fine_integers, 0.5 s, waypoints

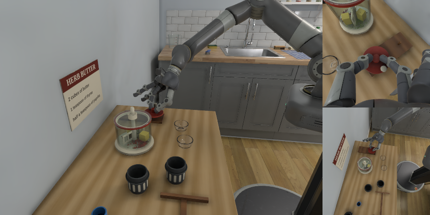R 666 259 61, 16 63 -76, 97 -25 0, 18, tips 0 -21 176, 30 122 159, 0 20 178, -30 122 159. Base. Camera 203 935 468, 48 -76 -45, -84 -54 0
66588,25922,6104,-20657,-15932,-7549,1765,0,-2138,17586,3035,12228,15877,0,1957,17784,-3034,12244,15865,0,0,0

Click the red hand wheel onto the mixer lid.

66470,26264,8456,-20697,-15888,-7561,80,0,545,16228,3034,10689,16953,0,-2171,15523,-3034,10745,16988,6,1,-1
